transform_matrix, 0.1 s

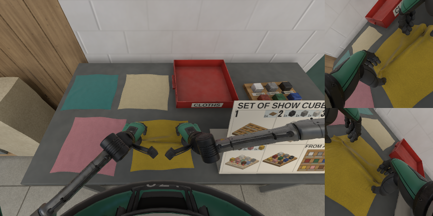R 332 -83 27, 3 0 -100, 96 26 3, 52, tips 15 13 124, 21 80 125, 4 80 125, -12 81 122, -27 83 109. L 334 90 27, 3 0 -100, -97 24 -3, 51, tips 15 -14 124, 21 -80 125, 4 -80 125, -12 -81 122, -28 -83 110. Base. Head 0 54. Camera 79 0 620, 58 0 -82, 0 -100 0
right matrix: -0.263 0.964 0.033 0.332 0.965 0.263 -0.002 -0.083 -0.010 0.032 -0.999 0.027; gripper: 0.052; thumb: 0.015 0.013 0.124; index: 0.021 0.080 0.125; middle: 0.004 0.080 0.125; ring: -0.012 0.081 0.122; little: -0.027 0.083 0.109
left matrix: -0.239 -0.970 0.032 0.334 -0.971 0.239 0.001 0.090 -0.009 -0.031 -0.999 0.027; gripper: 0.051; thumb: 0.015 -0.014 0.124; index: 0.021 -0.080 0.125; middle: 0.004 -0.080 0.125; ring: -0.012 -0.081 0.122; little: -0.028 -0.083 0.110
base: 0.000 0.000 0.000
head: -0.001 0.942

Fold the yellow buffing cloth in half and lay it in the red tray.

right matrix: -0.263 0.964 0.033 0.332 0.965 0.263 -0.002 -0.083 -0.010 0.031 -0.999 0.022; index: 0.021 0.081 0.125; middle: 0.004 0.081 0.125
left matrix: -0.239 -0.971 0.029 0.334 -0.971 0.239 0.003 0.090 -0.010 -0.028 -1.000 0.021; gripper: 0.052; thumb: 0.015 -0.013 0.125; index: 0.021 -0.081 0.126; little: -0.028 -0.084 0.109
head: -0.004 0.940
